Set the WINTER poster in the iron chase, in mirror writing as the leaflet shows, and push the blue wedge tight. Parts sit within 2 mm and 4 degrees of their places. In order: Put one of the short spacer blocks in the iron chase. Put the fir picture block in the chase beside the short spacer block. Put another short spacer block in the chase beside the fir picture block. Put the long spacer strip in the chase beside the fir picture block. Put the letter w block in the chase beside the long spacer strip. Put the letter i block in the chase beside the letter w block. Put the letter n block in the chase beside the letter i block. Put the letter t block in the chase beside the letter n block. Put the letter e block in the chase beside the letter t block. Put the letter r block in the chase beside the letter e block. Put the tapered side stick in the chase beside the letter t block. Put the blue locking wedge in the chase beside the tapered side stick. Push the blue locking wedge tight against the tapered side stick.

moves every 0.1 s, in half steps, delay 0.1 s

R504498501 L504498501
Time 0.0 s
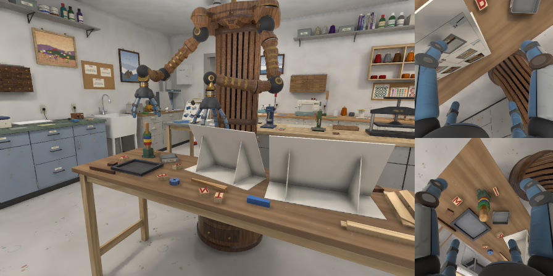C512 R398534622500600500592500461195t500390679i609500679m500609679r391500679e414460725 L508549577500600500408500539195t500610679i610500679m500390679r390500679e610486599

L514498502
L530498504
L550498505e546496499
L573500504e567490496
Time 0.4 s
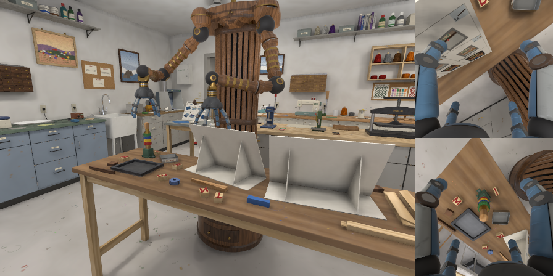C512 R398534622500600500592500461195t500390679i609500679m500609679r391500679e414460725 L511548577500600500408500539195t500610679i610500679m500390679r390500679e613487600

L584500503e574490502
L581500504e571488506
L565500504
L547500502
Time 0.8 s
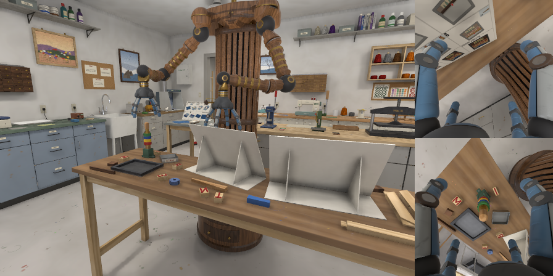C512 R399534622500600500592500461195t500390679i609500679m500609679r391500679e414460725 L529549578499600499408500539195t500610679i610500679m500390679r390500679e629484601

L527500501
hold
L504498501
hold
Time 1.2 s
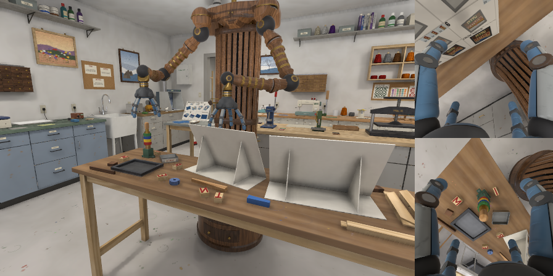C512 R398534622500600500592500461195t500390679i609500679m500609679r391500679e414460725 L533549579500600500408500539195t500610679i610500679m500390679r390500679e635483602

hold
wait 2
L506498501
hold
hold
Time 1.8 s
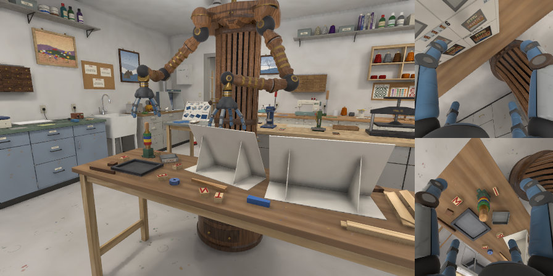C512 R399534622500600500592500461195t500390679i609500679m500609679r391500679e414460725 L533549579500600500408500539195t500610679i610500679m500390679r390500679e635483602

hold
Li503500499r497500499
Li513500495r487500495
Li523500489r477500489
Li529500483r471500483
Li523500484r477500484
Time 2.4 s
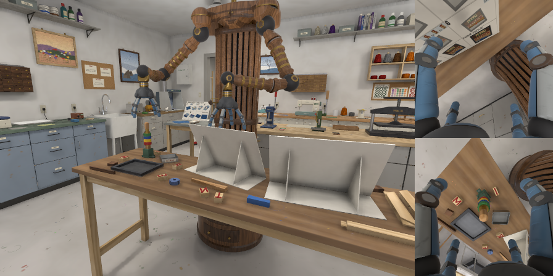C512 R399534622500600500592500461195t500390679i609500679m500609679r391500679e414460725 L534548579500600500408500539195t500610679i622500674m500390679r378500674e635483602

Li513500490r487500490
Li506500495r494500495
Li504500496r496500496
Li502500498r498500498
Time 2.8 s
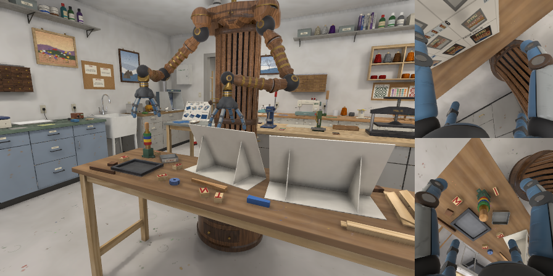C512 R399534622500600500592500461195t500390679i609500679m500609679r391500679e414460725 L534548579500600500408500539195t500610679i644500659m500390679r356500659e635483602

Ri503500499r497500499 Li503500498r498500498
Ri513500494r487500494 Li504500496r496500496
Ri523500489r477500489 Li502500498r496500496
Ri526500486r474500486
Ri521500486r479500486
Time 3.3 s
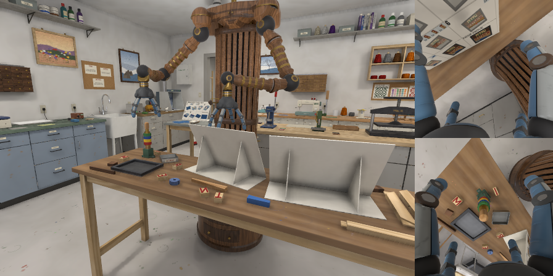C512 R399534622500600500592500461195t500390679i622500674m500609679r378500674e414460725 L534548579500600500408500539195t500610679i646500657m500390679r357500660e635483602

Ri514500489r486500489
Ri509500493r491500493
hold
Rt500501500 Lt500499500m500501500r497500497
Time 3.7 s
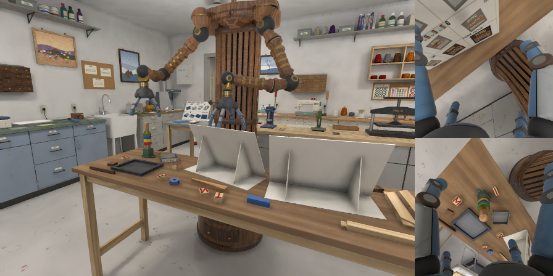C512 R399534622500600500592500461195t500390679i644500659m500609679r356500659e414460725 L534548579500600500408500539195t500610679i646500658m500390679r357500660e635483602

R503490488500496500500t500506500m500494500 L517496498500498500500t500494500m500506500
R504480470500490500500t500511500m500489500 L539492493500494500500t500488500m500512500
R508468444500484500500t500511500m500489500 L568486482500488502500t500489500m500511500r497500497
R510454420500476502500t500509500m500489500 L595482475500482500500t500491500m500511500e580474512
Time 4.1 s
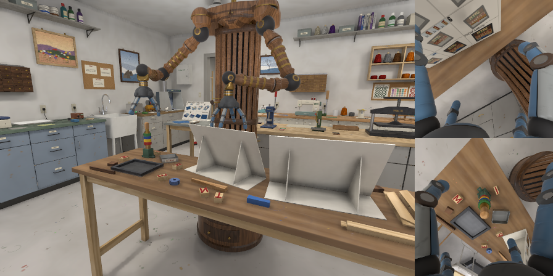C512 R398533620500600500593500463191t500395679i645500659m500606679r355500659e412459722 L536548578500600500407500538191t500605679i646500658m500395679r357500661e639482602

R510444404500472502500t500506500m500489500 L613478471500478500500t500494500m500511500e591466517
R509440393500470500500t500505500m500489500 L622478467502478500500t500495500m500511500
R510442397500470500500t500505500m500489500 L626476466502478499500t500495500m500511500
R509446407498472501500t500507500m500489500 L626474468502476499500t500493500m500511500
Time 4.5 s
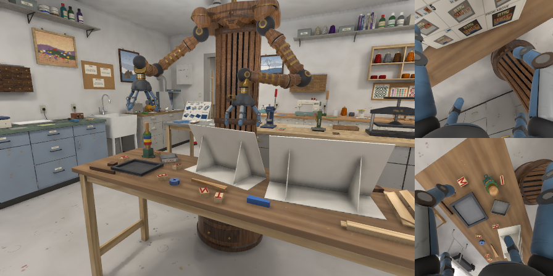C512 R400521598500600501599500484162t500407679i645500659m500589679r355500659e403452702 L560543572499600499403499523161t500592679i646500658m500411679r358500661e659475608

R506458427498478501500t500508500m500489500 L625474470500476498500t500492500m500511500e582456543
R504470452498484500500t500508500m500489500 L627474470500476498500t500492500m500511500e576454544
R503482474498492500500t500508500m500489500 L625474470500476500500t500492500m500512500e566458548
R500492492498498501500t500508500m500489500 L626476468500478500500t500492500m500512500e558462550
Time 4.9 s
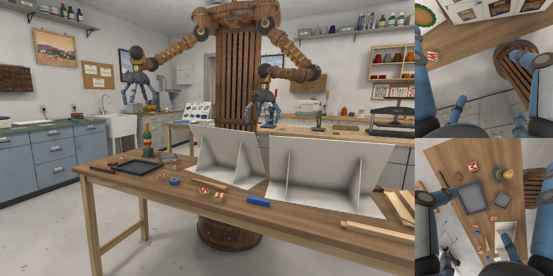C512 R402513582500600501600500500143t500415679i645500659m500577679r355500659e398445685 L584538566500600500400500507142t500584679i646500658m500423679r358500661e678465619

Rt500508500m500488500 L626476468500478498500t500492500m500512500e550462548
Rt500508500m500488500 L624474467500476498500t500492500m500512500e551450534
Rt500508500m500488500 L624476467500476500500t500492500m500512500e566416508
Rt500511500m500487500 L624476467500476500500t500489500m500512500e575386490
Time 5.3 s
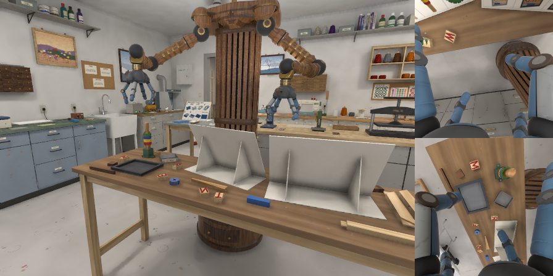C512 R402511580500600500600500503116t500427679i645500659m500562679r355500659e398444684 L616532558500600500401500486114t500573679i646500658m500439679r358500661e691455631

Rt500512500m500487500 L624474467500476500500t500488500m500513500e570372483
R501498502t500512500m500487500 L624474467500478500500t500488500m500513500e559374486
Rt500513500m500488500 L625474470500478500500t500487500m500512500e546380489
Rt500513499m500494499 L623472469500476500500t500487500m500506500e535390492
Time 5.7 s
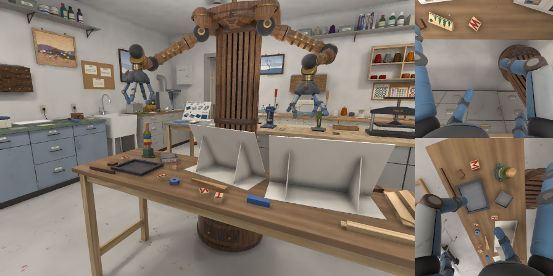C512 R402511579500600500600500503086t500441679i645500659m500547679r355500659e398444684 L643527551500600500405500469085t500559679i646500658m500454679r358500661e706428629

Rt500513499m500496499 L623472469500476500500t500487500m500504500e525404492
Rt500509500 L623474469500478500500t500491499m500502499e518418494
Rt500505498i499500500m500488496r501500500 L623474469498478500500t500493498i498500502m500512496r497500497e512434495
Rt500501500i501500499m500499500r499500499 L623474469498476500500t500497500i500500499m500501500r496500496e507448496
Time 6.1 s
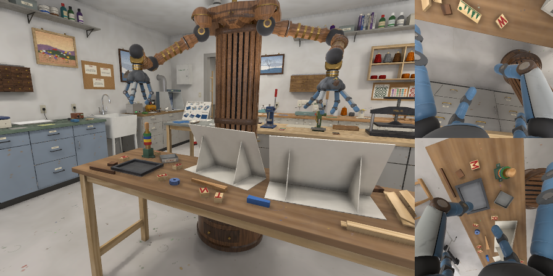C512 R402511579500600500600500503064t500456679i645500659m500540679r355500659e398444684 L671522544500600501412500452063t500543679i646500658m500461679r358500661e712407629

Rt500501500m500499500 L623474471500476500500t500497499i499500500m500504499r496500496e504460493
Rt500510497i501500499m500491496r499500499 L621472471500478500500t500490497i495500504m500511496r499500499e501478494
Rt500501500i503500497m500503501r497500497 L615474469498480500500t500499500i502500499m500498500r495500495e500492494
Rt500501500m500500501 L606476473498480500500t500501502m500493502r497500497
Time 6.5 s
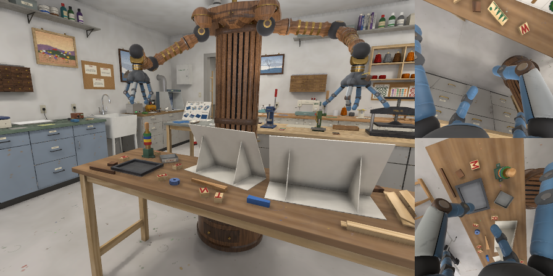C512 R402511579500600500600500503054t500460678i643500661m500534677r357500661e398444684 L699516537499600501422500437049t500537677i644500659m500468677r360500662e714398628

Rt500505499i501500499m500493498r499500499 L583482482499484498500r494500494
Rt500500501i504500496m500504501r496500496 L556486490499488498500t500501501
Ri505500496r495500496 L530492495
Rt500496502i505500496m500509503r495500496
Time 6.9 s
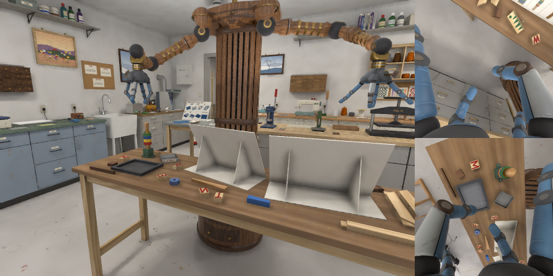C512 R402511579500600500600500503045t500465677i641500662m500530676r359500662e398444684 L718512532499600500431499428056t500538679i646500657m500462679r360500663e713398627

Ri505500496r495500496 L500498502500500498500
L499496504
hold
hold
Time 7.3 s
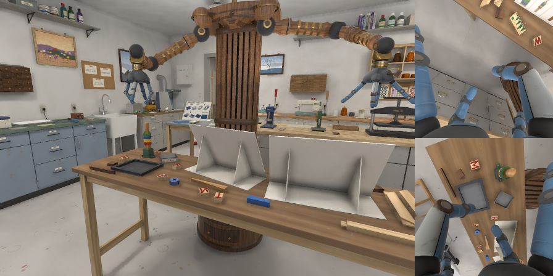C512 R402511579500600500600500503058t500461679i645500658m500538679r355500658e398444684 L719512531499600500431500428057t500538679i646500657m500462679r360500663e713399627

hold
R499498506 L495498505
hold
R499500506 L497496505
hold
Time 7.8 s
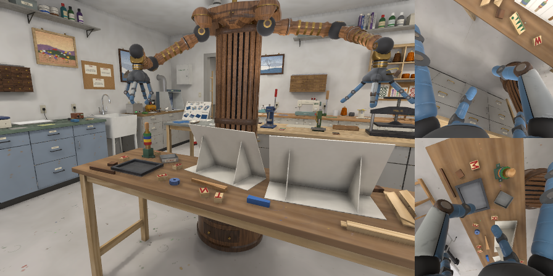C512 R402511580500600500600500503058t500461679i646500657m500539679r354500657e398444684 L719512532500600500431500427057t500538679i646500657m500462679r360500663e713398627

hold
hold
B504498499
B513494496
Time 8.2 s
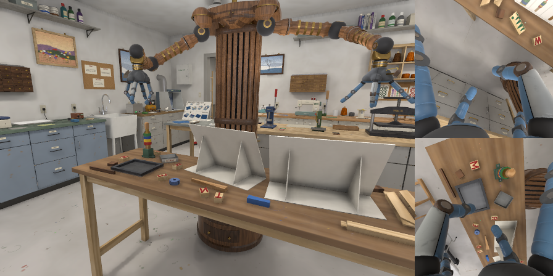C512 R402511580500600500600500503058t500461679i646500657m500539679r354500657e398445684 L719512532500600500431500428057t500538679i646500657m500462679r360500663e713398627

B523489492
B532485489
B539482487
B543480485
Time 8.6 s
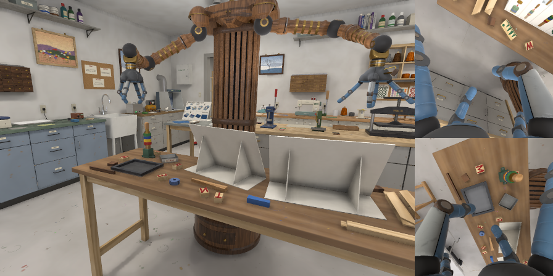C512 R390511576499600500600501500058t500461679i646500657m500539679r354500657e390444681 L706512520499600500429499429057t500538679i646500657m500462679r360500663e704398617

B544479484
B542480485
B538482487
B531485489
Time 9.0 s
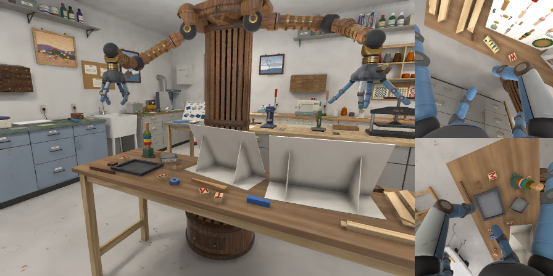C512 R368512569500600500600500495058t500461679i646500657m500539679r354500657e374445675 L680512498500600500426500433057t500538679i646500657m500462679r360500663e685398596

B523489492
B514494495
hold
hold
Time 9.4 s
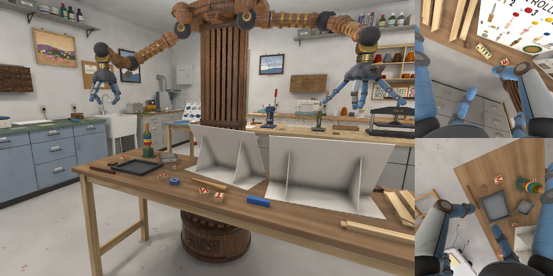C512 R358512567500600500600500493058t500461679i646500657m500539679r354500657e365445672 L669512490500600500425500434057t500538679i646500657m500462679r360500663e674398586

hold
hold
hold
hold
